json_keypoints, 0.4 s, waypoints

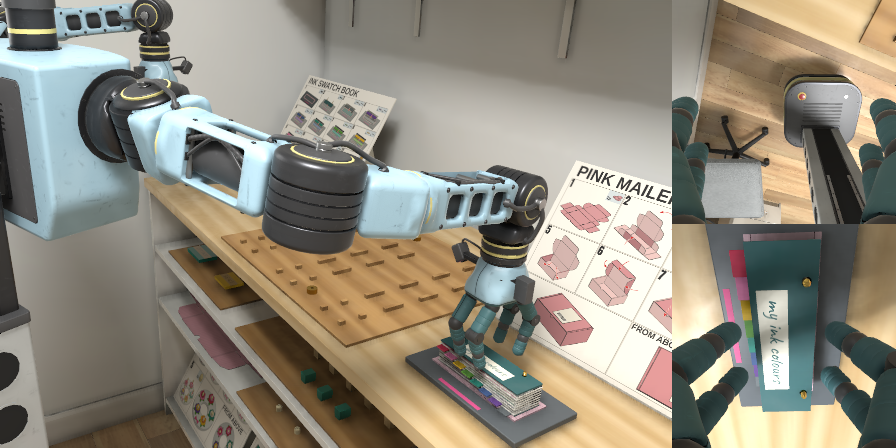R 334 -595 71, 0 0 -100, 93 -36 0, 56, tips 19 -36 131, 19 35 131, -19 36 131, -19 -35 131. L 416 222 237, 0 0 -100, 0 -100 0, 112, tips 19 66 131, 19 -66 131, -19 -66 131, -19 66 131. Base. Camera -401 -877 538, 74 56 -36, 62 -79 4
{"right": {"points": [334.7, -594.7, 191.0, 299.2, -581.4, 71.1, 369.7, -608.8, 71.0], "thumb": [18.6, -36.4, 131.3], "index": [18.6, 35.5, 131.0], "middle": [-18.6, 36.0, 131.2], "ring": [-18.6, -35.3, 131.0]}, "left": {"points": [416.0, 221.7, 357.1, 415.7, 156.0, 237.0, 415.7, 287.7, 237.1], "thumb": [18.6, 66.1, 131.0], "index": [18.6, -66.1, 131.0], "middle": [-18.6, -66.1, 131.0], "ring": [-18.6, 66.1, 131.0]}, "base": [0.0, 0.0, 0.000]}

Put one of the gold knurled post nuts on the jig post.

{"right": {"points": [346.9, -521.0, 251.4, 310.2, -507.7, 131.5, 382.3, -535.4, 131.3], "thumb": [18.6, -36.6, 131.3], "index": [18.6, 36.7, 131.0], "middle": [-18.6, 36.7, 131.2], "ring": [-18.6, -35.5, 131.0]}, "left": {"points": [416.0, 222.0, 357.0, 415.8, 156.1, 237.1, 415.7, 287.8, 237.0]}, "base": [0.0, 0.1, 0.000]}
